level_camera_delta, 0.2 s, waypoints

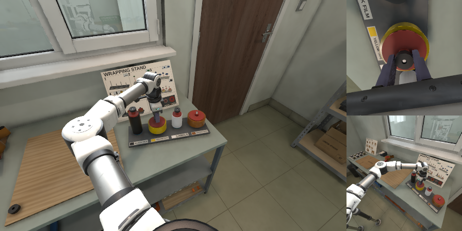R -88 558 593, 2 100 0, -32 0 95, 30. Base. Camera 660, 0 67 74, 100 0 0

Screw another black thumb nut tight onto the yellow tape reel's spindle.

R498500501502608501495 B500499500
